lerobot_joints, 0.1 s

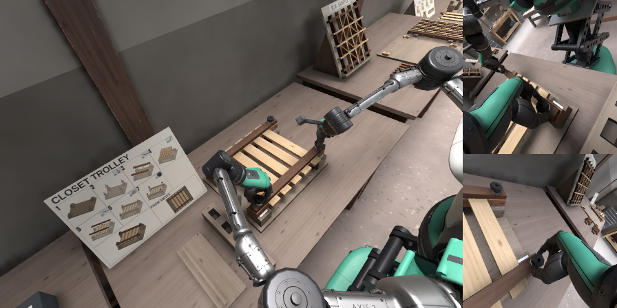R joints 131 27 -110 106 82 -102 133, 527 -107 133, 2 1 -100, 52 -85 0, 16, tips 15 25 124, 15 68 126, 6 44 64, -10 41 56, -22 41 51. L joints 118 52 -101 78 135 -93 -92, 531 232 133, 0 0 -100, 49 87 -1, 16, tips 16 -26 125, 15 -68 125, 6 -45 63, -10 -41 57, -22 -41 51. Torso joints 139. Base. Camera 277 510 758, 54 -41 -73, -69 -72 -10
{"right_j1.pos": 131.1, "right_j2.pos": 26.7, "right_j3.pos": -109.7, "right_j4.pos": 106.5, "right_j5.pos": 82.1, "right_j6.pos": -101.9, "right_j7.pos": 132.7, "right_grip.pos": 17, "right_thumb_x.pos": 14.8, "right_thumb_y.pos": 25.2, "right_thumb_z.pos": 124.1, "right_index_x.pos": 14.8, "right_index_y.pos": 68.0, "right_index_z.pos": 125.8, "right_middle_x.pos": 6.4, "right_middle_y.pos": 44.2, "right_middle_z.pos": 63.7, "right_ring_x.pos": -9.6, "right_ring_y.pos": 41.1, "right_ring_z.pos": 56.4, "right_little_x.pos": -21.7, "right_little_y.pos": 41.1, "right_little_z.pos": 51.2, "left_j1.pos": 117.9, "left_j2.pos": 51.8, "left_j3.pos": -100.7, "left_j4.pos": 78.1, "left_j5.pos": 134.9, "left_j6.pos": -92.6, "left_j7.pos": -92.3, "left_grip.pos": 16, "left_thumb_x.pos": 15.8, "left_thumb_y.pos": -25.6, "left_thumb_z.pos": 124.6, "left_index_x.pos": 14.6, "left_index_y.pos": -68.1, "left_index_z.pos": 125.3, "left_middle_x.pos": 6.5, "left_middle_y.pos": -44.6, "left_middle_z.pos": 63.3, "left_ring_x.pos": -10.0, "left_ring_y.pos": -41.0, "left_ring_z.pos": 56.6, "left_little_x.pos": -22.0, "left_little_y.pos": -40.9, "left_little_z.pos": 51.5, "t1.pos": 138.5, "forward.pos": 0.0, "left.pos": 0.0, "turn_left.pos": 0.0}

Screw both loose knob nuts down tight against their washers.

{"right_j1.pos": 134.1, "right_j2.pos": 34.8, "right_j3.pos": -111.8, "right_j4.pos": 116.1, "right_j5.pos": 73.7, "right_j6.pos": -89.3, "right_j7.pos": 112.8, "right_grip.pos": 18, "right_thumb_x.pos": 14.8, "right_thumb_y.pos": 23.2, "right_thumb_z.pos": 124.1, "right_index_x.pos": 14.8, "right_index_y.pos": 69.0, "right_index_z.pos": 125.8, "right_middle_x.pos": 6.4, "right_middle_y.pos": 44.1, "right_middle_z.pos": 64.2, "right_ring_x.pos": -9.7, "right_ring_y.pos": 40.6, "right_ring_z.pos": 56.4, "right_little_x.pos": -21.4, "right_little_y.pos": 41.1, "right_little_z.pos": 51.1, "left_j1.pos": 120.1, "left_j2.pos": 60.7, "left_j3.pos": -101.8, "left_j4.pos": 89.3, "left_j5.pos": 131.6, "left_j6.pos": -77.3, "left_j7.pos": -69.6, "left_grip.pos": 17, "left_thumb_x.pos": 14.8, "left_thumb_y.pos": -24.6, "left_thumb_z.pos": 124.7, "left_index_x.pos": 14.7, "left_index_y.pos": -69.3, "left_index_z.pos": 125.3, "left_middle_x.pos": 6.5, "left_middle_y.pos": -44.6, "left_middle_z.pos": 63.8, "left_ring_x.pos": -10.2, "left_ring_y.pos": -40.6, "left_ring_z.pos": 56.4, "left_little_x.pos": -21.2, "left_little_y.pos": -41.2, "left_little_z.pos": 51.5, "t1.pos": 138.8, "forward.pos": 0.1, "left.pos": 0.1, "turn_left.pos": 0.0}
